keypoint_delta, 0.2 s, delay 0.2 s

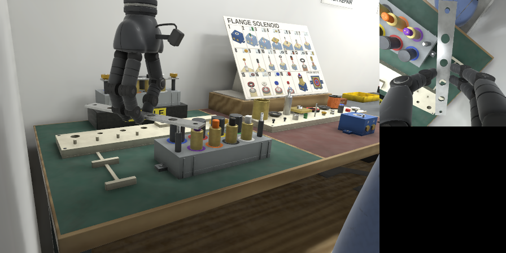R -94 126 532, -1 100 0, -45 0 -89, 26, tips 0 -24 176, 15 25 177, -15 25 177. Base. Camera 268, 1 28 96, 100 -4 0

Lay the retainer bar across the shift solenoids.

R604489549478499489528499509t500518493i500486495m500486495 B500500500
